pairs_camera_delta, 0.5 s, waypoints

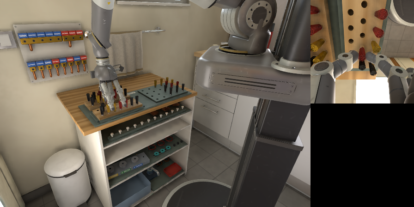R -234 -22 913, 2 91 41, 61 31 -73, 12, tips 0 -19 176, 30 111 168, 0 16 178, -30 111 168. Base. Camera 485, 1 -89 -45

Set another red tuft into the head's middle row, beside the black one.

position x=+0 y=+4 z=+2 grip=+7 thumb thumb_x=+0 thumb_y=-4 thumb_z=+0 index index_x=+0 index_y=+0 index_z=+0 middle middle_x=+0 middle_y=+4 middle_z=+0 ring ring_x=+0 ring_y=+0 ring_z=-1 | base forward=+0 left=+0 turn_left=+0.0
